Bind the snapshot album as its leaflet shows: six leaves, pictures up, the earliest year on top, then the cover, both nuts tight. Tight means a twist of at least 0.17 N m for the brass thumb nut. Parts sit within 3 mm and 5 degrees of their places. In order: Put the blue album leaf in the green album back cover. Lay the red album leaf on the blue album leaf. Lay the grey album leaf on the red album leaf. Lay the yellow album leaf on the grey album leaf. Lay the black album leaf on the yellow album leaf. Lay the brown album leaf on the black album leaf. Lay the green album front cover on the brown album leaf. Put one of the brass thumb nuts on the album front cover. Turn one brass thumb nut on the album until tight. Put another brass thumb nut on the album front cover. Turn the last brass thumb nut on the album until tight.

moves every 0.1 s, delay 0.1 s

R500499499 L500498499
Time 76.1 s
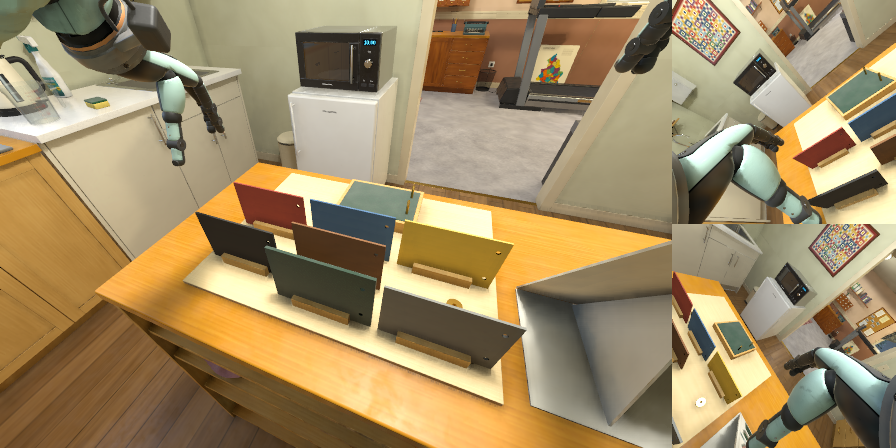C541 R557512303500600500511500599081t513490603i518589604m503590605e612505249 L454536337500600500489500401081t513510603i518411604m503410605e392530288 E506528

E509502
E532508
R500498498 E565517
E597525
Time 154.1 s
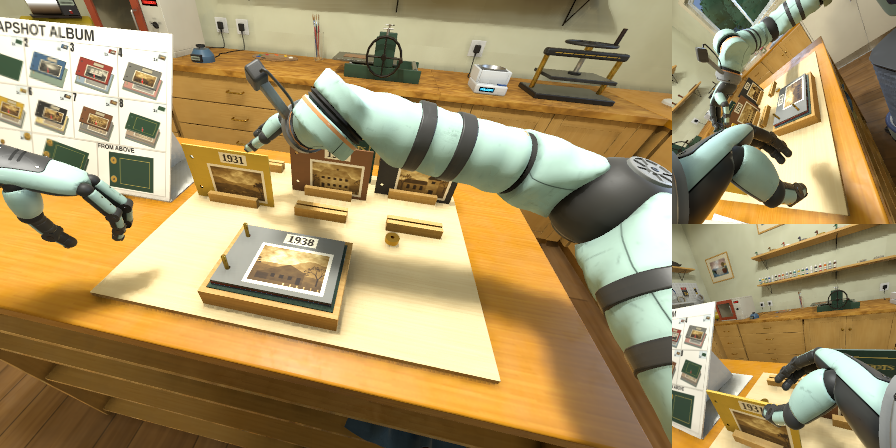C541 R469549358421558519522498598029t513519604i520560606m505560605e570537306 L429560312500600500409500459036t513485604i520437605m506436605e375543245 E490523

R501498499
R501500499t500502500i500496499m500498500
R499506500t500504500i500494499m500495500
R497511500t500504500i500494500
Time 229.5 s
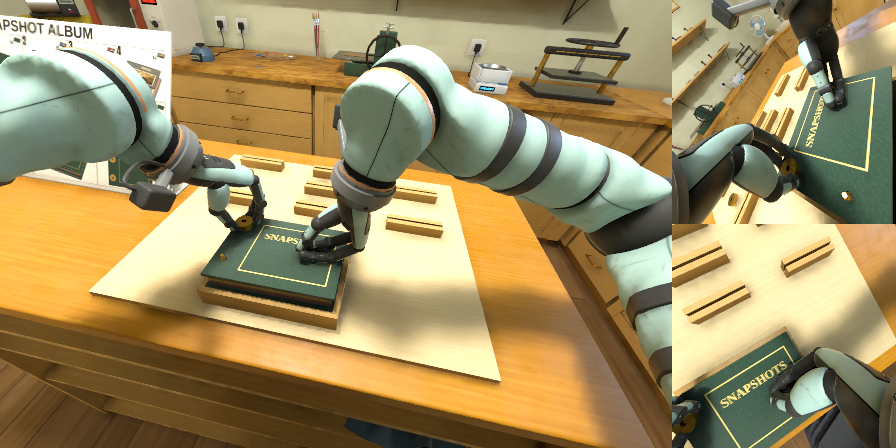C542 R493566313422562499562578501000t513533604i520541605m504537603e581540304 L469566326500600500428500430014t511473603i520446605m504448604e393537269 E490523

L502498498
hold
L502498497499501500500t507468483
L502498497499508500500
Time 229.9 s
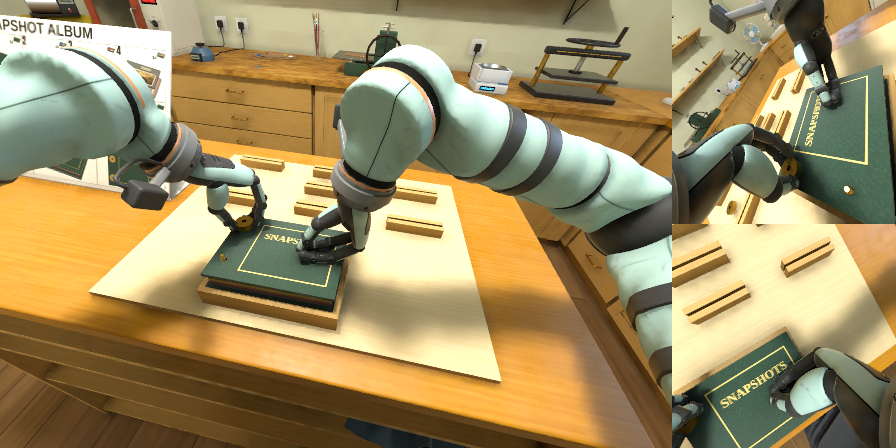C542 R493566313422562499562578501000t513533604i520541605m504537603e581540304 L469566326500600500427500432013t510473603i524449605m508447605e394537269 E490523

L502498497500515500500t510468484m497516492
L501498497500519500500
L501498497500518500500t512468483
L501498496500511500500
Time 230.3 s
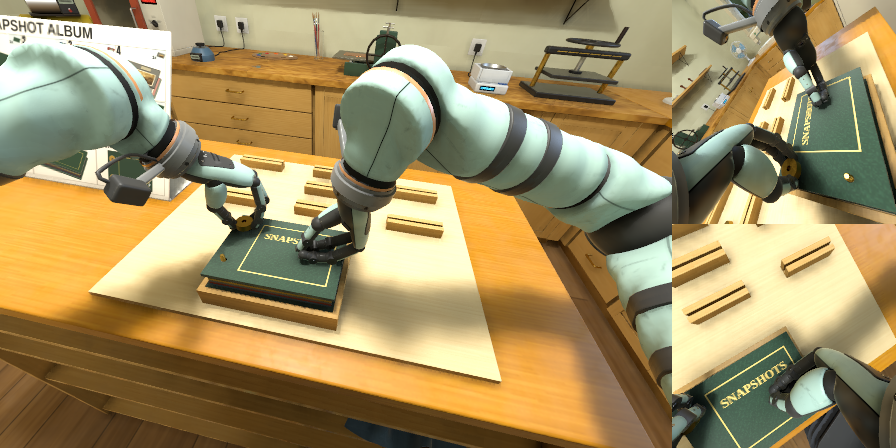C542 R493566313422562499562578501000t513533604i520541605m504537603e581540304 L469565326500600500415500447013t509473603i524449605m508447605e394540270 E490523

hold
Lt511467483i492518492
hold
L501498497499501501500
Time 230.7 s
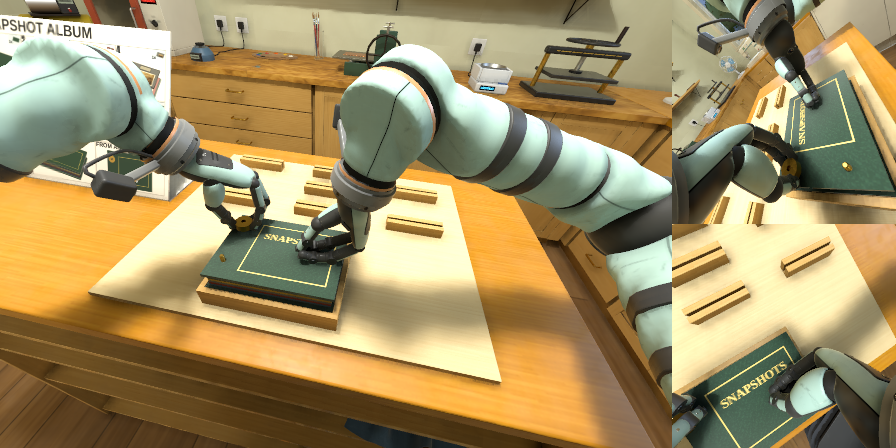C542 R493566313422562499562578501000t513533604i520541605m504537603e581540303 L469565326501600501410501456014t510474604i522448605m508447605e395541270 E490523

L501498497499508501500
L501498497500515500500t510467482i501519492
L500498496500518500500
L500498495499518500500t506467483i500520492m498514493
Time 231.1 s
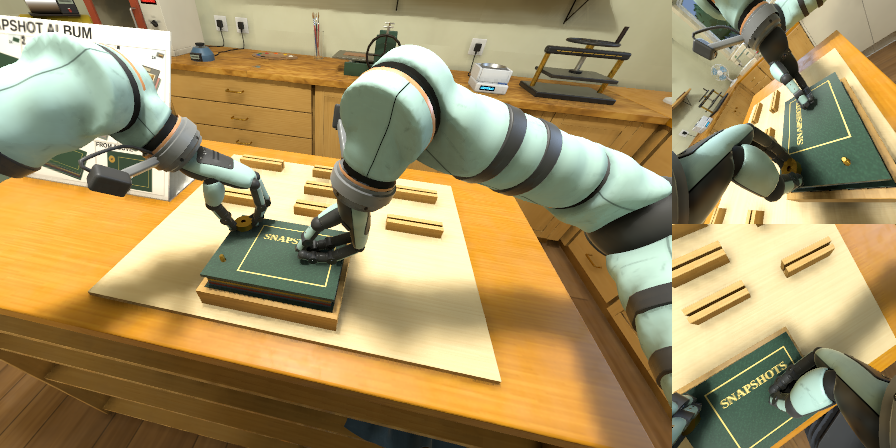C542 R493566313422562499562578501000t513533604i520541605m504537603e581540303 L469565326500600500406500467015t516474604i517446606m506448604e396542272 E490523

L502498494499512500500t503468484i498522491
L501498494
hold
hold
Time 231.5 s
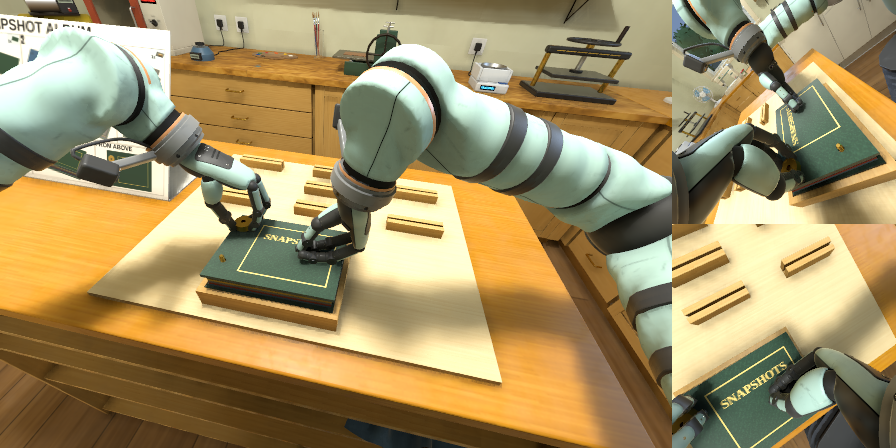C542 R493566313422562499562578501000t513533604i520541605m504537603e581540303 L469565326501600500401501484011t518473604i524449605m503449604e398544273 E490523

L501498497t501476490i492514494m501510495
L501498498t500491498i497504499m501504499
Lt500501500i500499500m500499500
L500498499i502499500m500499500
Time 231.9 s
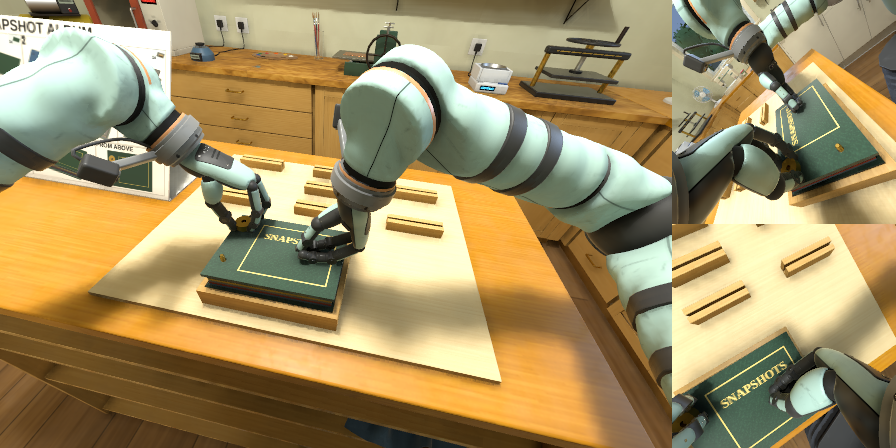C542 R493566313422562499562578501000t513533604i520541605m504537603e581540304 L469565326501600500401501484012t517473604i524449605m503449604e399544274 E490523

Lt501501499i501499499m500498499
Lt500501499i500498499m500498499
Lt500505500i500493500m500494500
L500499499500496501500t497507501i499492501m501491501
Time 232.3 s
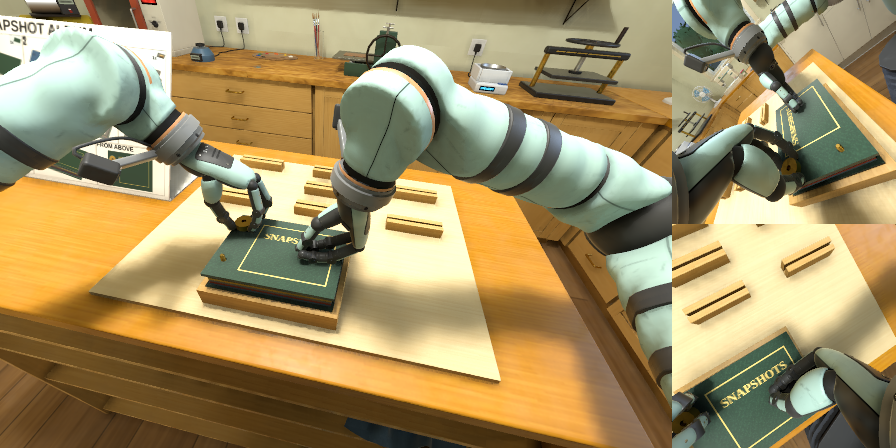C542 R493566314421562499562579501000t513533604i520541605m504537603e581540304 L469565326501600500401501484017t517476603i526447604m503445604e399544274 E490523

L500499499500477501500i497494501m502492501
L500499499500457500500t497503501i496497501m502498501
L500499499500448500500t498501500i496499500
L500498499501450500500i497500500
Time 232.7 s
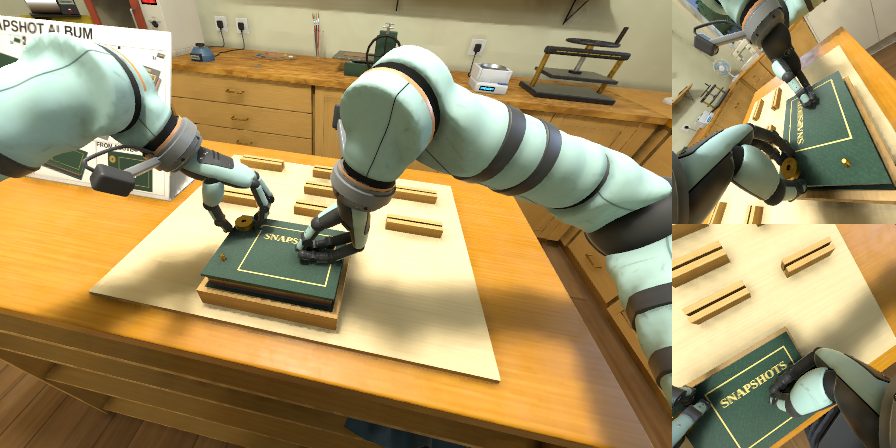C542 R493566314421562499562579501000t513533604i520541605m504537603e581540304 L469566326500600499413499451031t514482605i523439605m504438605e395540271 E490523

L500498499501470499500t499500500
L501498499501490499500i499500500
hold
hold
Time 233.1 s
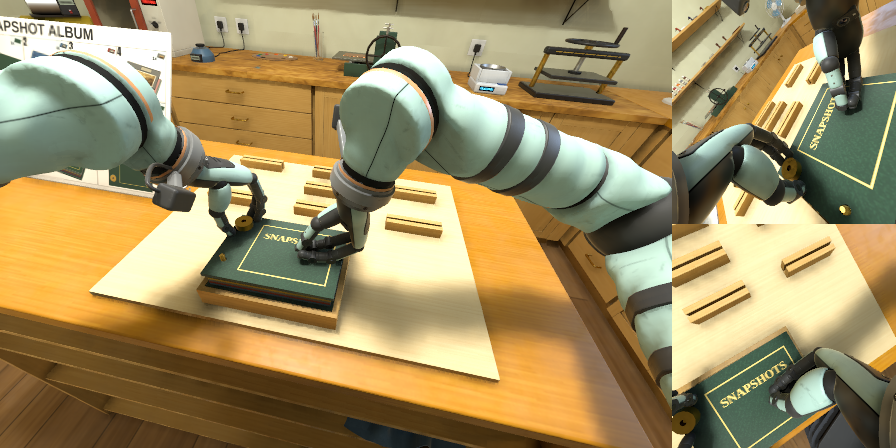C542 R493566314421562499562579501000t513533604i520541605m504537603e581540304 L469566326500600500445500416030t513482605i520439605m505439605e394533268 E490523

Lt500497500i500503500m500503500
L500499499499501501500t500495500i500505500m500505500
Lt500495500i500505500m500505500
L500499500500500500500t499495500i500506500m500505500
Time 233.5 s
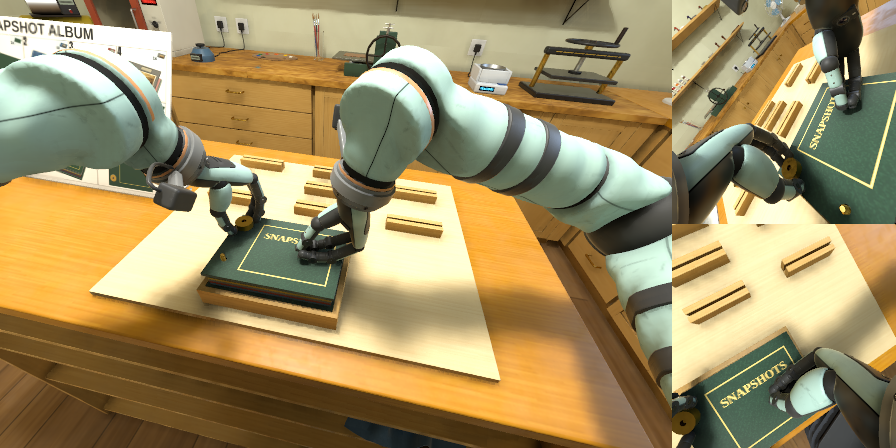C542 R493566314421562499562579501000t513533604i520541605m504537603e581540304 L469566326500600499444499417024t513479605i520443606m505443605e394533268 E490523

Lt499496500i500501500m501505500
Lt500496500m501505500
Lt500499499i499503499m500501499
L500499499500501500500t501486496i498510498m499506497
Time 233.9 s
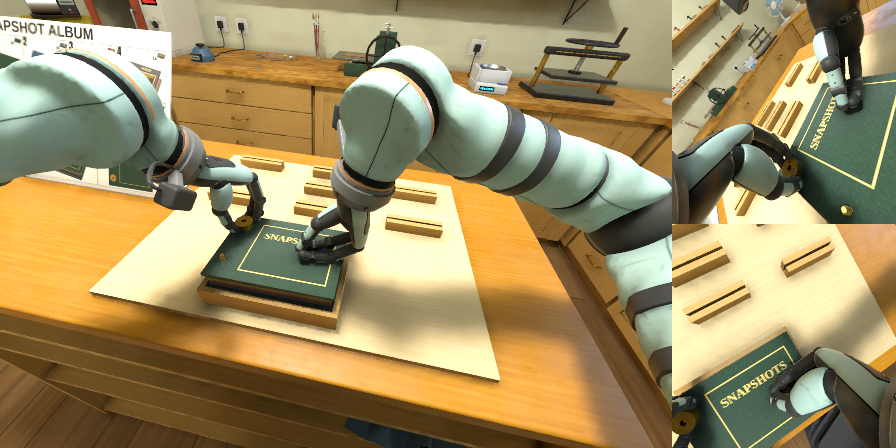C542 R493566314421562499562579501000t513533604i520541605m504537603e581540304 L469565327500600500445500417019t513476605i520444606m506446606e394533268 E490523

L501499498500508500500t503474489i498516495m499512494
L501498497500515500500
L502498497500519500500t502475490i498515495m500512495
L503498497500518500500t502475489i497516494m500513494
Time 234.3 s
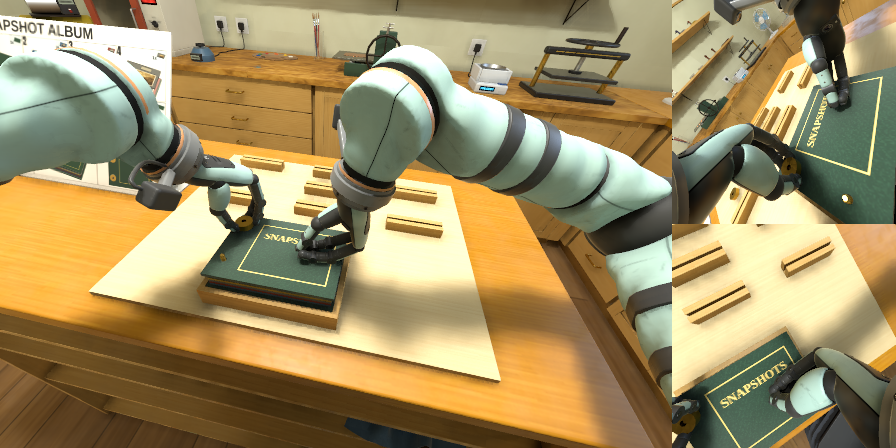C542 R493566314422562499562578501000t513533604i520541605m504537603e581540304 L469566326500600500433500426014t513473604i521446606m505447605e394535268 E490523

L503498497500511500500t503471486i497517493m500515493
Lt504468484i496519493m499516492
Lt505466482i496519492m499517491
L502498497
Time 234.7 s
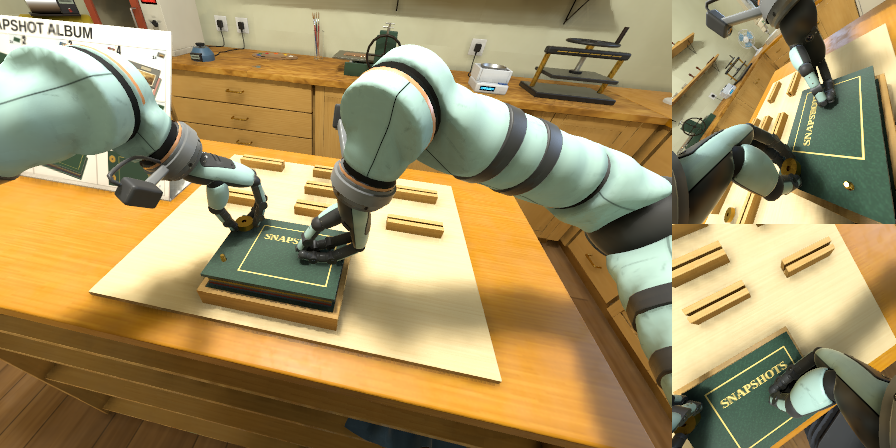C542 R493566313422562499562578501000t513533604i520541605m504537603e581540304 L470566326500600500423500436014t512473604i520446605m505447605e394537269 E490523

L501498497500502500500
L502498496500509500500
L502498495500514500500
L502498496500510500500
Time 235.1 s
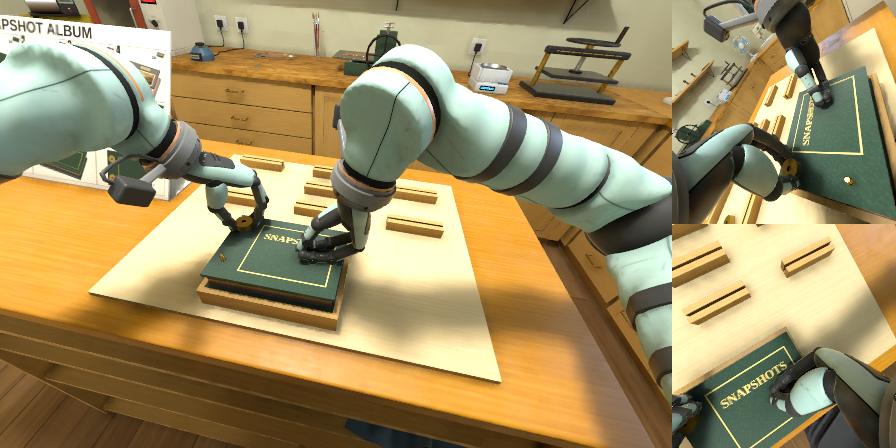C542 R493566313422562499562578501000t513533604i520541605m504537603e581540303 L469565326500600500418500443015t510474604i520446605m508447605e394538269 E490523

L502498496
L501498496499502500500
Lt510467482m496519490
hold
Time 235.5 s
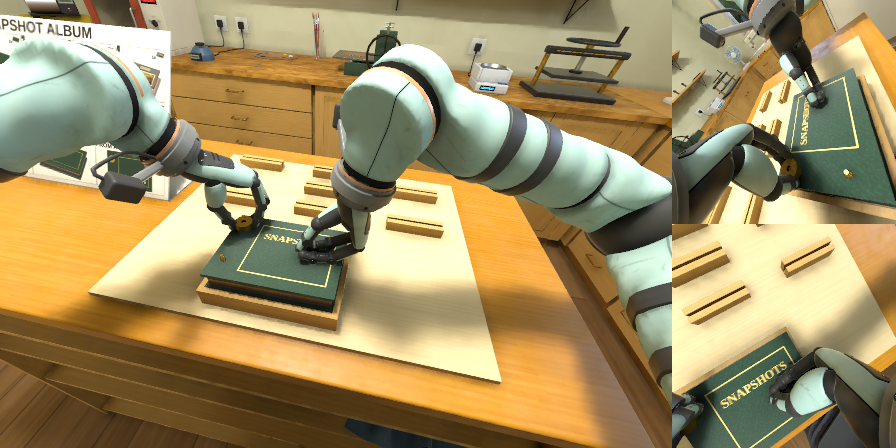C542 R493566313422562499562578501000t513533604i520541605m504537603e581540303 L469566326500600500414500448014t509473604i520446605m508447605e394539270 E490523

L501498496500501500500
L501498496500508500500
L501498495500514500500
L501498495500511500500
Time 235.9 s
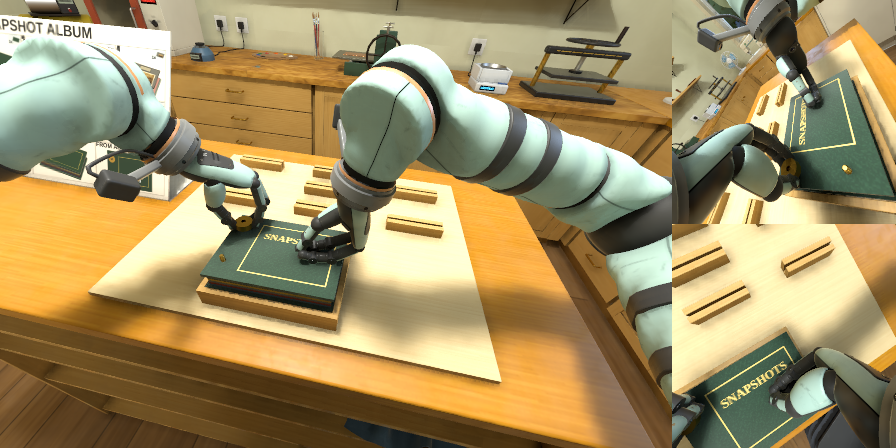C542 R493566313422562499562578501000t513533604i520541605m504537603e581540303 L469566326500600500411500455015t511473604i520446605m506447605e395540270 E490523

hold
hold
L502498496500508500500
L501498495500515500500
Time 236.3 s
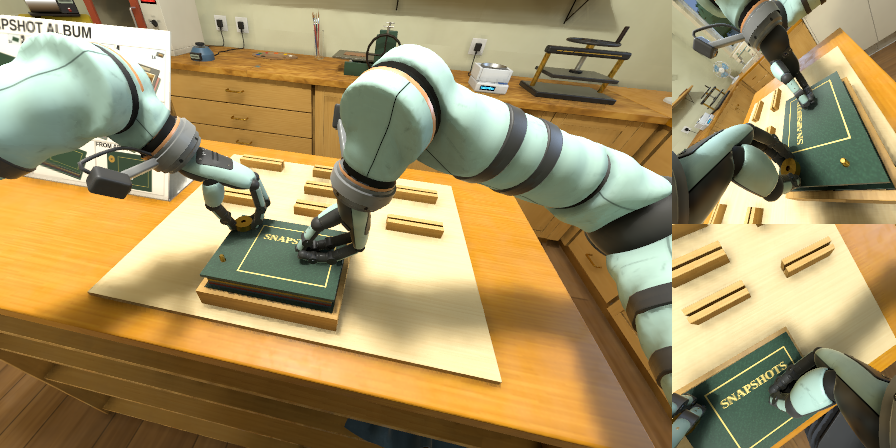C542 R493566313422562499562578501000t513533604i520541605m504537603e581540303 L469566326500600500406500465014t512473604i520446605m506447605e396542271 E490523

L501498495499511500500
hold
hold
L501498495500509500500
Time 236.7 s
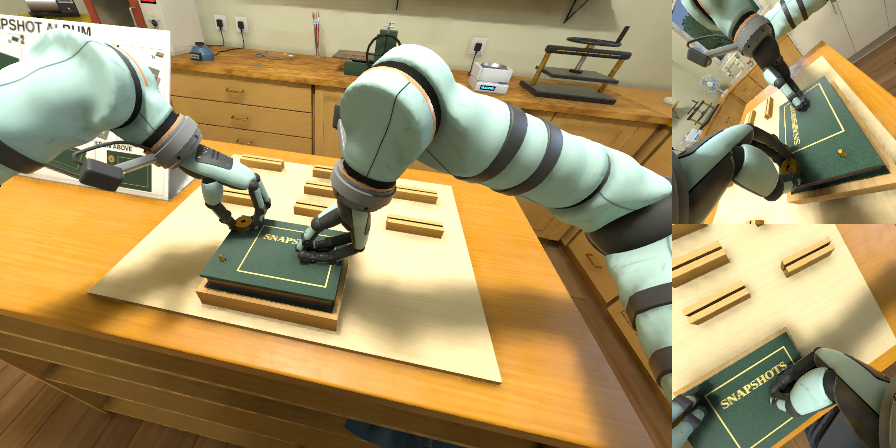C542 R493566313422562499562578501000t513533604i520541605m504537603e581540303 L469565326500600500403500474014t513473604i520446605m506447605e397542272 E490523

L501498495500516500500
L501498495500512500500
L501498494
hold
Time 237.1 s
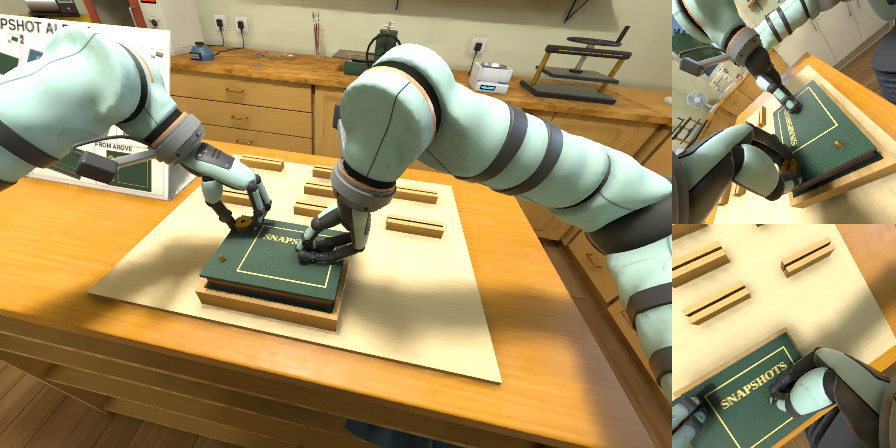C542 R493566313422562499562578501000t513533604i520541605m504537603e581540303 L469565326500600500401500489014t515473604i520446605m505448605e399543274 E490523

Lt503467482m499517492
L501498494500502501500
L500498494500509501500
L500498494500514500500
L500498495500511500500
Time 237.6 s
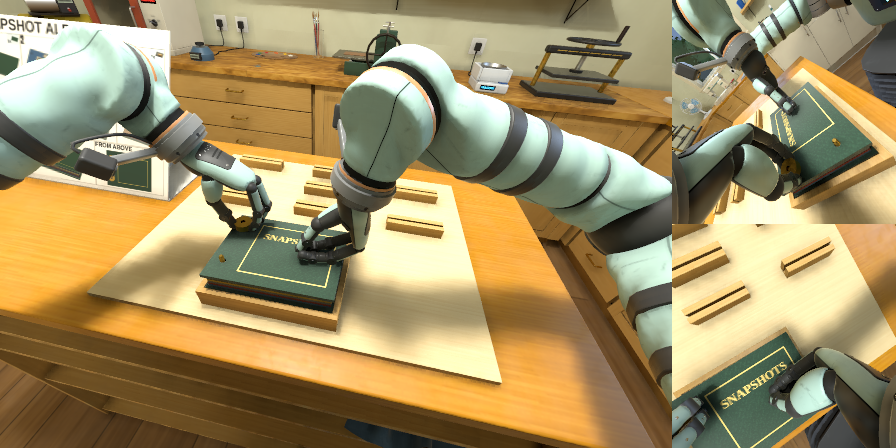C542 R493566313422562499562578501000t513533604i520541605m504537603e581540303 L469565326500600500400500497014t513473604i520446605m505447605e400543274 E490523

hold
hold
L500498495499508500500
L499498495499515500500
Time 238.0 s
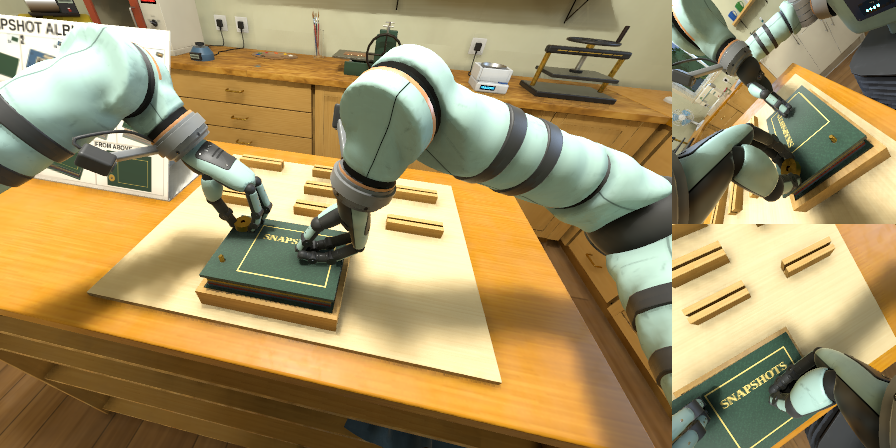C542 R493566313422562499562578501000t513533604i520541605m504537603e581540303 L469565326500600500400500509014t512473604i520446605m505447605e403544276 E490523

L500498495500511500500
hold
L499498494500502501500
Lt507466483m499518491
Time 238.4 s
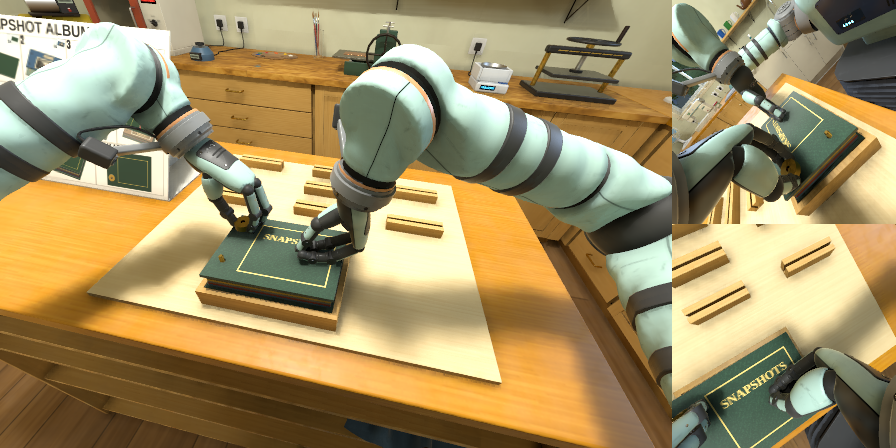C542 R493566313422562499562578501000t513533604i520541605m504537603e581540303 L469565326500600500402501518014t512473604i520446605m505447605e404544277 E490523

hold
L499498495500500500500t506474489i498514495m499514493
Rm500504502 L499498496t502490497i499505499m498505498
L499498498t501500500i500499500m499500500
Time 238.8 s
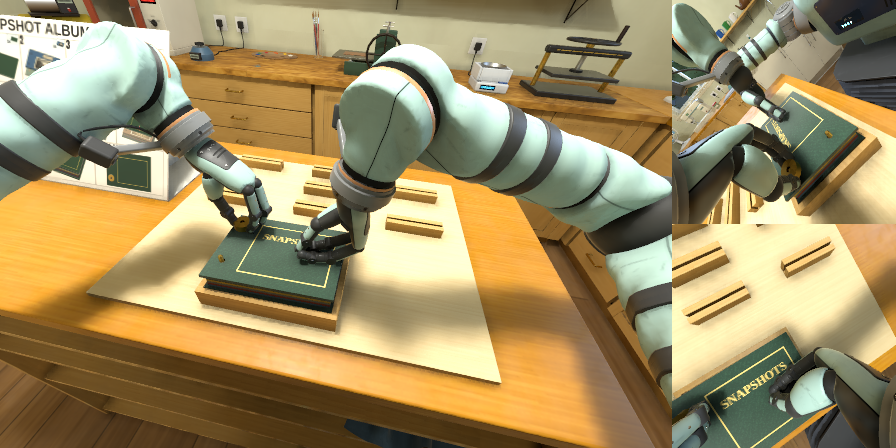C542 R493566313421562499562579501000t513533604i520541605m504536603e581540303 L469565325500600500402500518015t511474604i520447605m507447605e405544277 E490523

L499498499t501501500i500498500m499499500
Rm500504501 Lt501501500i500498500m500498500
L500499500t501501500i499498500m500498500
Lt501506500i499495500m500495500
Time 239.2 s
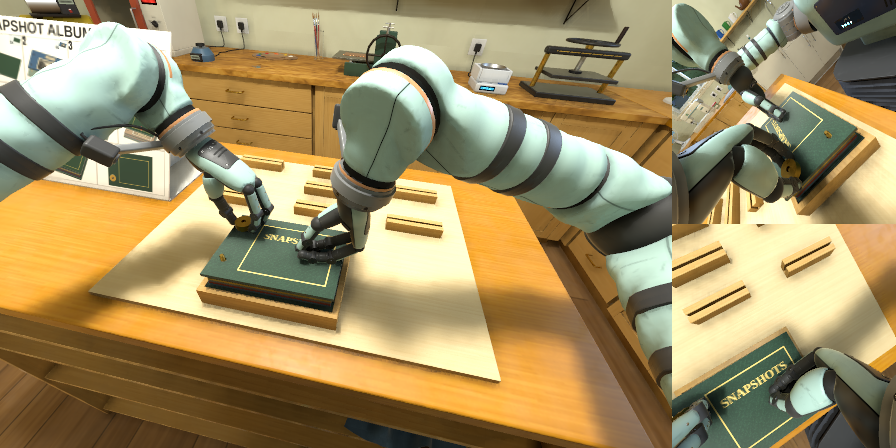C542 R493566314421562499562579501000t513533604i520541605m504537603e581540304 L469565326500600500402500519020t511476604i520443606m505444606e405544279 E490523

Lt501509500i500490500m500490500
L500497499t501508500i500493500m500493500
L500490499i500498500
L499482500500499500500
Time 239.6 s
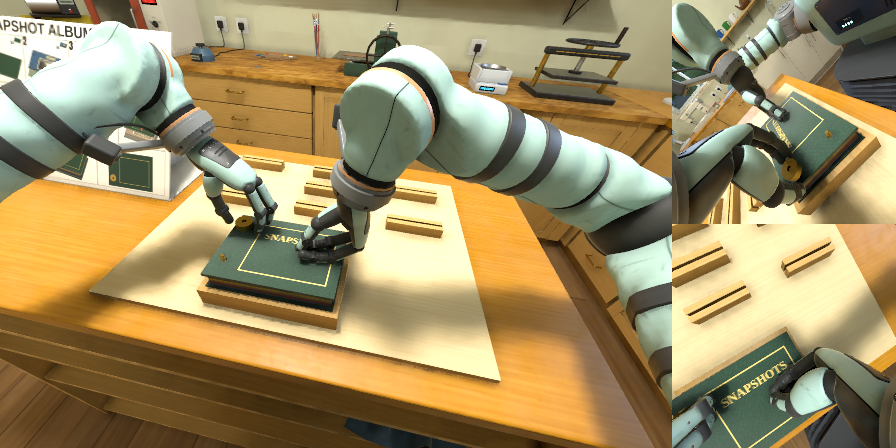C542 R493566314422562499562578501000t513534604i520541605m504537603e581540304 L469564327500600500402500519037t512485604i520435606m505436606e406543279 E490523

L498480505500495500500
L496482510500490500500
L494490515500485500500e502491500
L493497519500482500500
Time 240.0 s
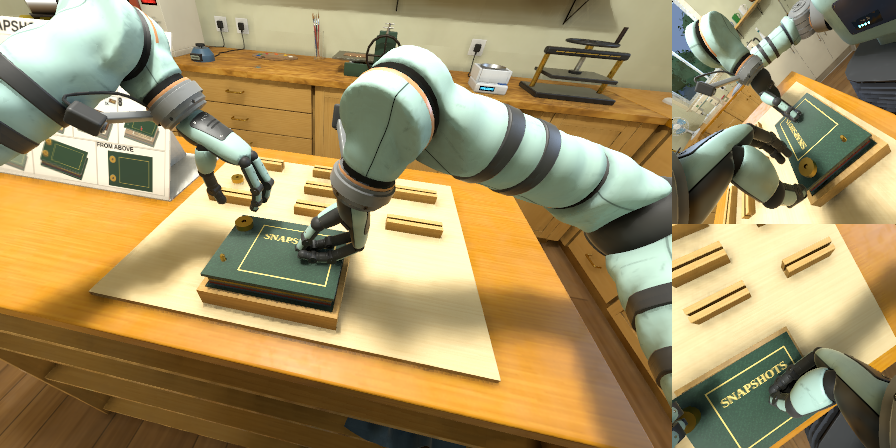C542 R493566314421562499562579501000t513534604i520541605m504537603e581540304 L468557330500600499400500508037t512485604i519437606m505436606e407539279 E490523

L492500520501481500500
L492501521501481501500
L492500521501482501500
L493500520501482500500
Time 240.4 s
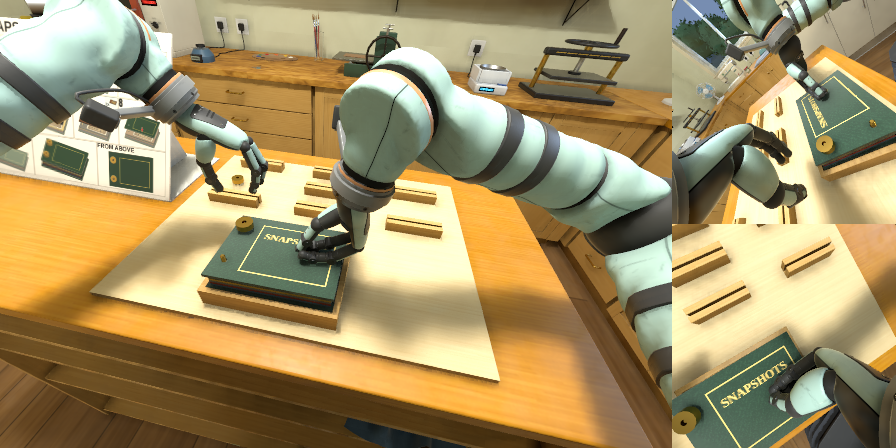C541 R493566314422562499562578501000t513534604i520541605m504537603e581540304 L464558340500600499402499479037t512485604i519437606m505436606e407538278 E490523

L493501520501481500500
L492501520501481500500
L493500520501481500500
L493500520501481500500
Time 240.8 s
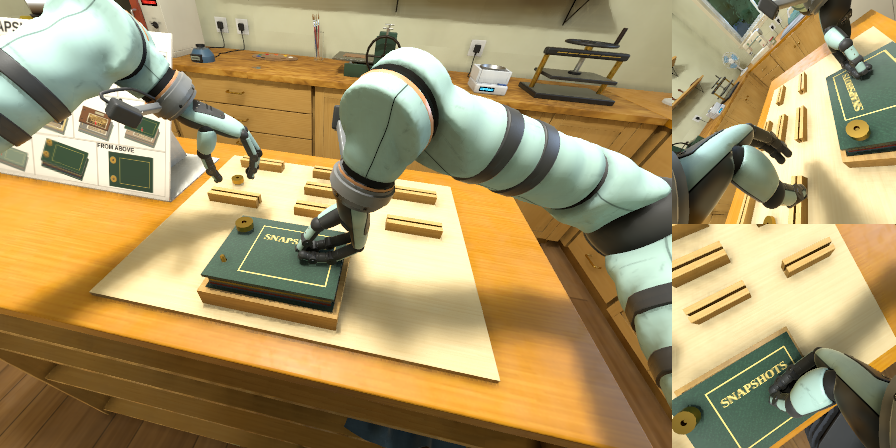C541 R493566314422562499562578501000t513534604i520541605m504537603e581540304 L460559351500600499414500449037t512485604i519437606m505436606e408537279 E490523

L493500520500481500500
L492500521500481500500
L492501521501481501500
L493500520501481501500
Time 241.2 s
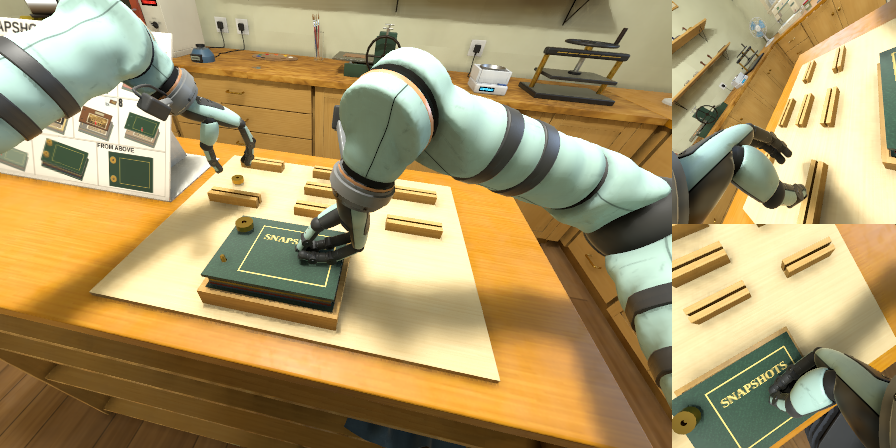C541 R493566314422562499562578501000t513534604i520541605m504537603e581540304 L457560359500600499429499429037t512485604i519437606m505436606e410535280 E490523

L493500520501481501500
L493501520501482500500
L492501520501481500500
L493502520501481501500
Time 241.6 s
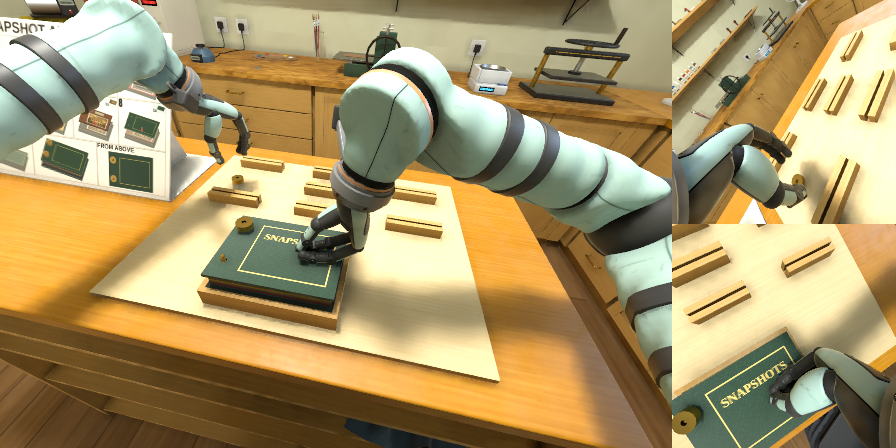C541 R493566314422562499562578501000t513534604i520541605m504537603e581540304 L453560370501600499456499410037t512485604i519437606m505436606e417533283 E490523

Rm501503501 L493505520501482501500
L494510518501482501500
Rt500504499 L496517512501487500500m500501500
L498522506501494500500
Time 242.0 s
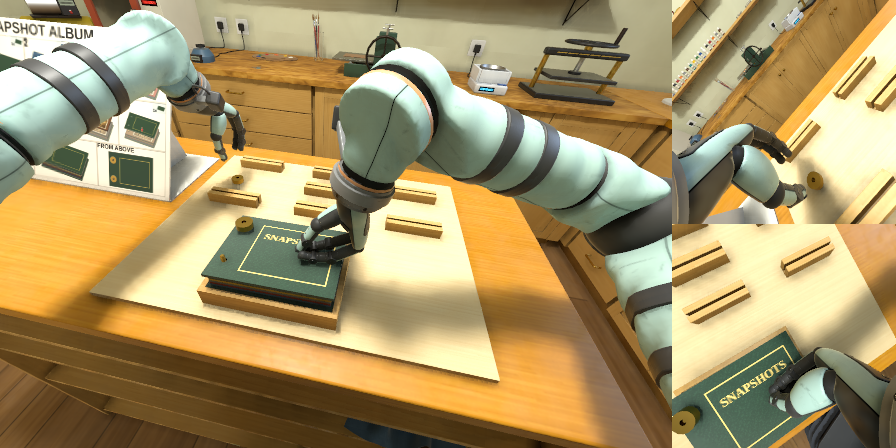C541 R493566314422562499562578501000t513534604i520541605m505537603e581540304 L450564377500600499477499403037t512485604i519437606m505436606e425534285 E490523

Rt500503499 L499522501e500509502
L500519499500499501500
L500510498
L500503498
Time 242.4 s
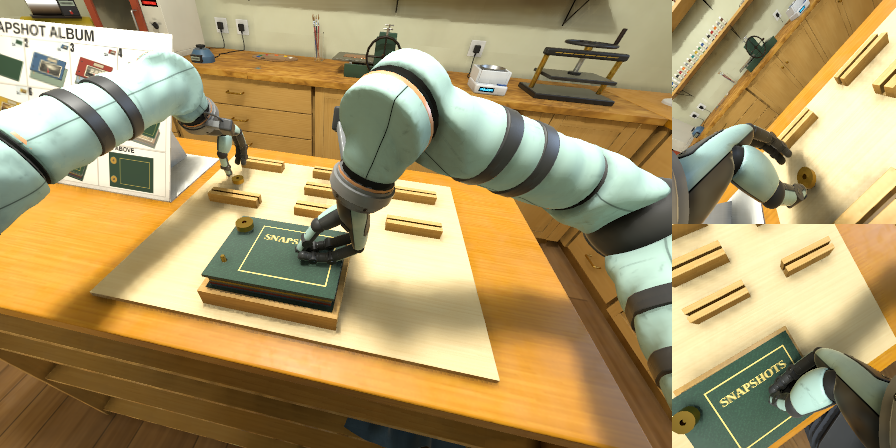C541 R493566314421562499562579501000t514534604i520541605m505537603e581541304 L450573379500600499481499402036t512485604i519437606m505437606e425537286 E490523

hold
hold
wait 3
L500499497
hold
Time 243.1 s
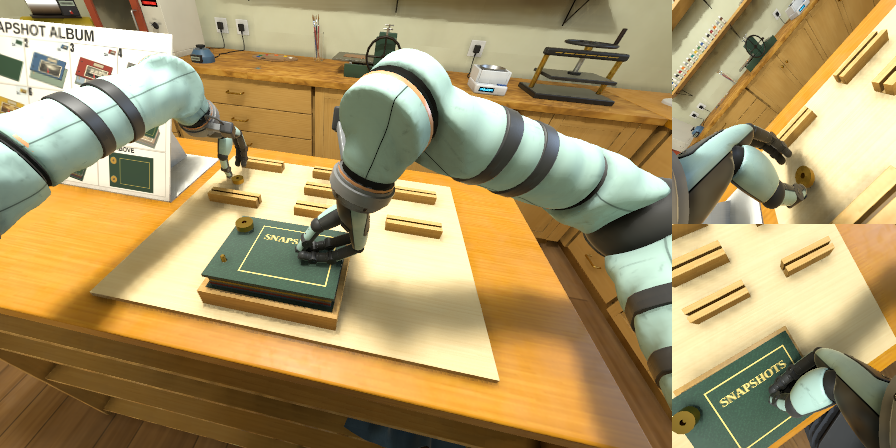C541 R493566314421562499562579501000t514534604i520541605m505537603e581541304 L450573379500600500481499402036t512485604i519437606m505437606e424538286 E490523

L500499498
hold
hold
L500504497
L501510497501500499500
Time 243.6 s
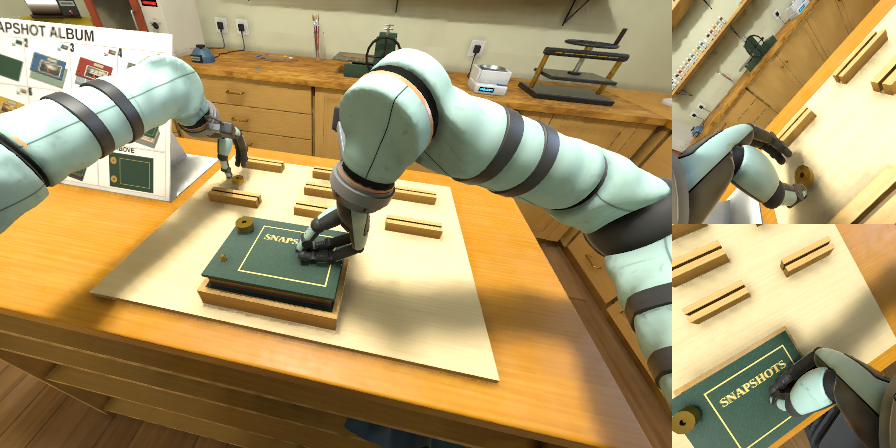C541 R493566314421562499562579501000t514534604i520541605m505537603e581541304 L450574379499600500481499402036t512485604i519437606m505437606e424538286 E490523

L501513497
L500512498
L500507499
Rm500503501
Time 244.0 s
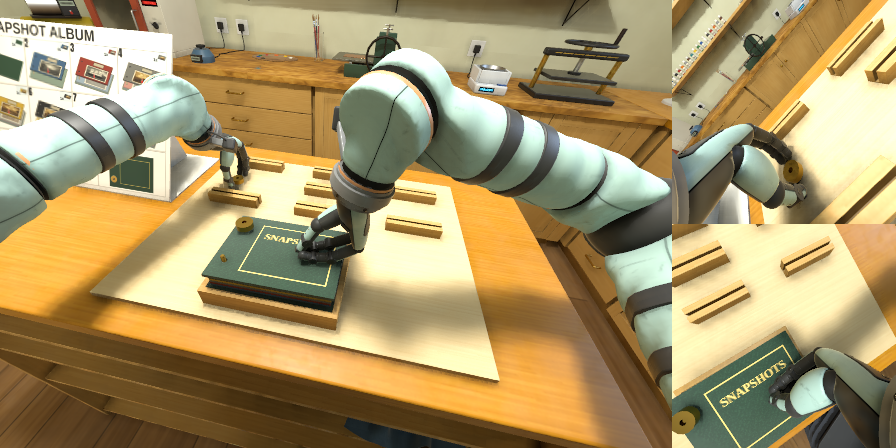C541 R493566314422562499562579501000t514534604i520541605m505537603e581541304 L450580378500600500481500402036t512485604i519437606m505437606e421540285 E490523

Rm500504502
hold
Lt501497501i501504500m500503500
Lt501495501i501506500m500506500
Lt500495500i500506500
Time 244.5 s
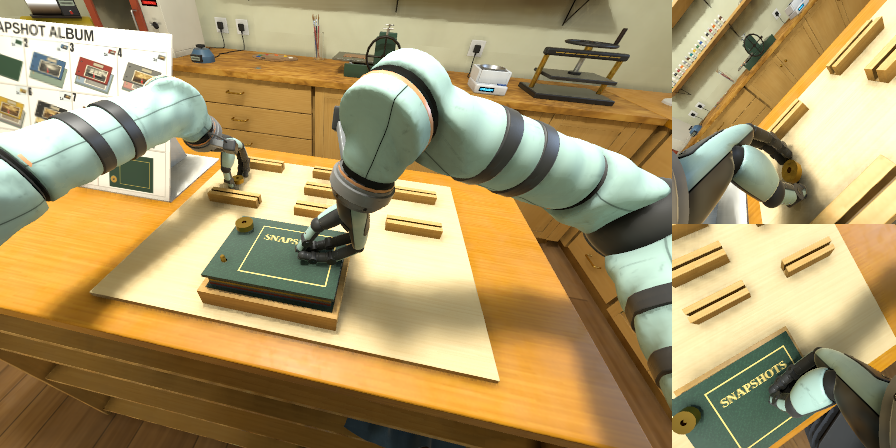C541 R493566314421562499562579501000t514534604i520541605m505537603e581540304 L450580378500600500481500402031t513483605i520440606m505439606e421541285 E490523

Rm500503501 Lt500494500i500507500m500506500
Lt500494500i500507500m500506500
Lt500495500i500507500m500506500
Lt500499500m500506500
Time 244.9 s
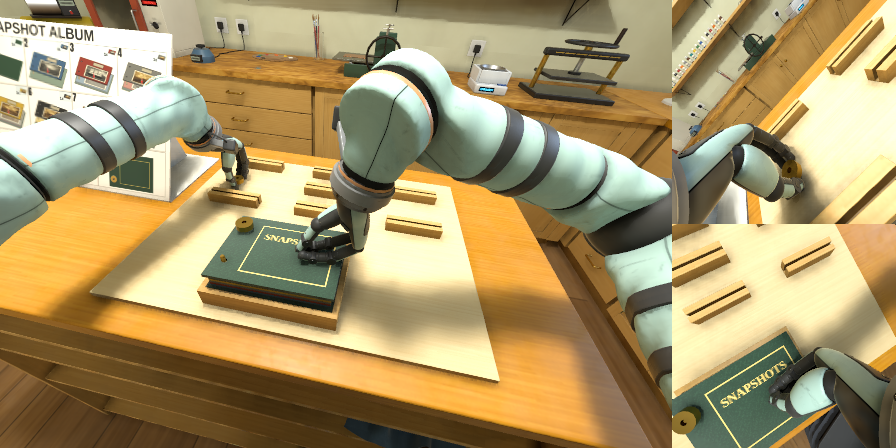C541 R493566314421562499562579501000t514534604i520541605m504537603e581540304 L450580378500600500481500402020t513478605i520446606m505446606e421541285 E490523

Lt500495499i499504499m500502499
Lt501488497i499505498m500504498
Lt502481494i499507497m500505497
Lt502481494i498508497m500507497
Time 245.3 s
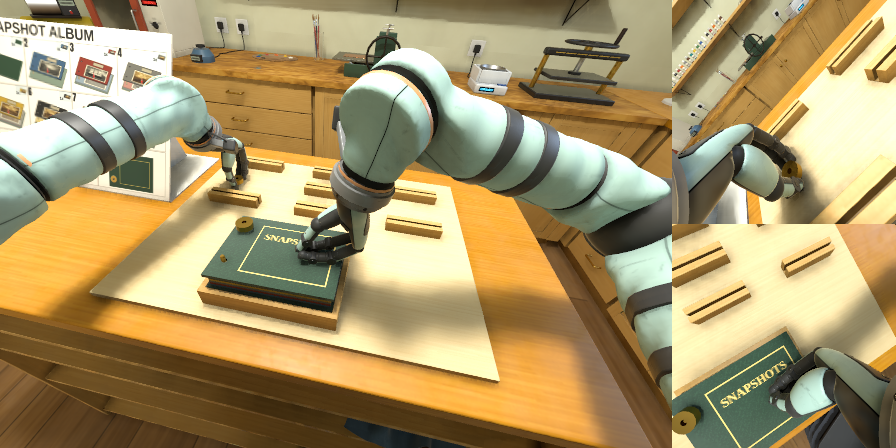C541 R493566314421562499562579501000t514534604i520541605m504537603e581540304 L450580378500600500481500402016t513477605i521448606m505447606e421541285 E490523

Lt502482494i498510496m499508496
Lt501485496i498510497m499508497
Lt501488497i499508498m500506498
hold
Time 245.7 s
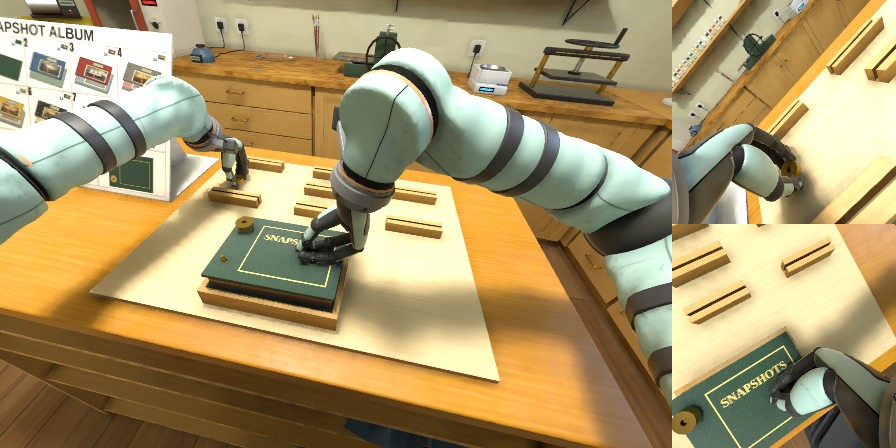C541 R493566314421562499562579501000t514534604i520541605m504537603e581540304 L450580378500600500481500402016t513476605i521448606m505448605e421541285 E490523

hold
hold
hold
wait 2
L500488497500501500500
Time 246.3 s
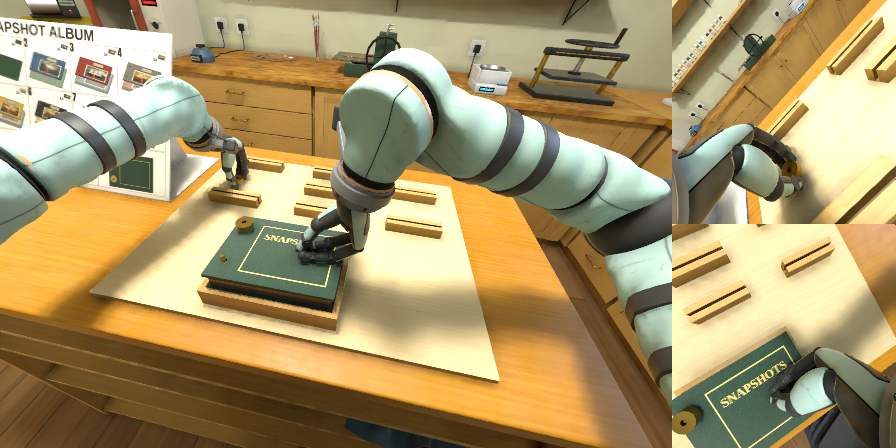C541 R493566314421562499562579501000t514534604i520541605m504537603e581540304 L450580378500600500481500402016t513476605i521448606m506448606e421540285 E490523

L501476496500502500500
L501465494500504500500
L502459490500506500500
L505462479500506500500
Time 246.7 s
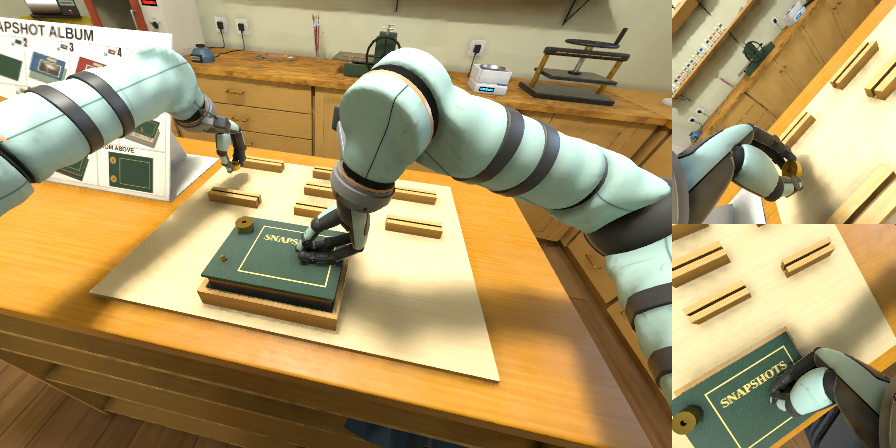C541 R493566314421562499562579501000t514534604i520541605m504537603e581540304 L450568377500600500476500403016t513476605i521448606m506448606e422537285 E490523

L508470467500506500500t502486496i498508497e475483487
L509482457500505500500t502484495i498509497m499507497e466484481
Rt499504499m501503501 L511493450499503500500t502483495i498510497m499508497e465490479
L512499447499503500500t503482494m500508496e469492479
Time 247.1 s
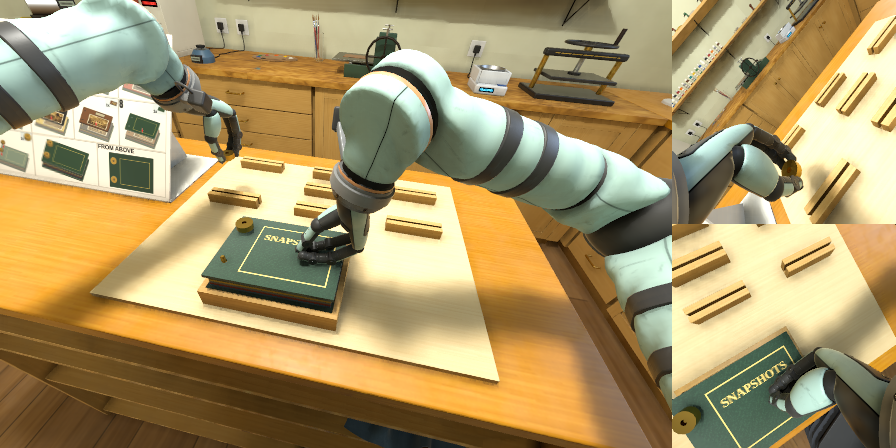C541 R493566314421562499562579501000t514534604i520541605m505537603e581540304 L455558359500600501468501405015t513476605i521449606m505448605e406527276 E490523

L513500446e473493479
Rt500503499 L513500446498502499500e477494480
L513501447498503499500e482492480
L513500448498503500500e486492483
